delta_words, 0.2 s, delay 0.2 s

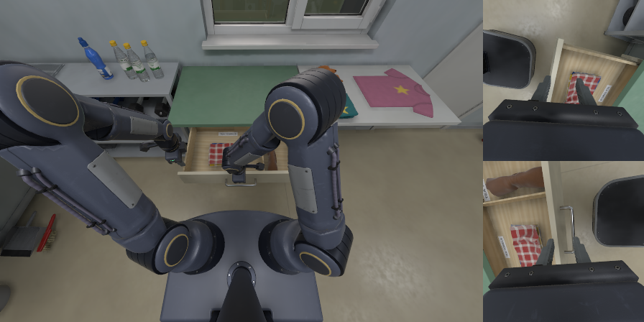R 6 667 313, 15 96 22, 0 22 -98, 36. L -262 613 364, 0 99 12, -16 -12 98, 48. Base. Head 0 60. Camera 1481, 0 87 50, 100 0 0

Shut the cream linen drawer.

R left 9 down 16 near 10 tipaway 6 cw 2 tipright 4 L left 28 up 15 tipaway 3 ccw 3 open 5 B500500500
